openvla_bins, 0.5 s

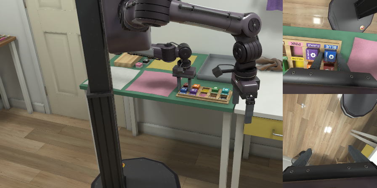R 329 52 1083, 7 87 49, -7 -48 87, 110. L 224 -29 1721, 7 87 48, -91 -14 38, 42. Base. Camera 862, -7 -87 -49

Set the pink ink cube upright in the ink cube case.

128 128 128 128 128 128 255 127 121 124 128 128 128 91 128 128 128
